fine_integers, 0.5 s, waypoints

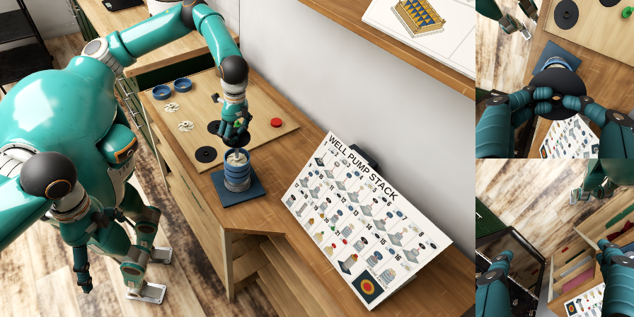R 254 -360 1135, 0 -1 -100, 0 100 -1, 126, tips 0 -75 146, 12 74 147, -12 74 147. L 478 67 1048, 1 -2 -100, 59 81 -1, 13, tips 0 19 130, 12 -11 131, -12 -10 131. Base. Camera 558 -613 1730, -7 66 -75, 99 10 -1
25388,-35969,113502,42,31409,-94,12610,0,-7489,14559,1152,7363,14674,-1152,7363,14674,47822,6737,104778,9634,29734,-271,1285,0,1946,12962,1151,-1079,13077,-1152,-1017,13112,0,0,0

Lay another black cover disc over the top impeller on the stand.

25385,-35967,113509,43,31408,-97,12610,0,-7487,14559,1152,7360,14675,-1151,7360,14675,47863,6694,101466,9623,29703,-343,0,0,1551,12832,1151,-701,12853,-1152,-643,12876,-9,8,1
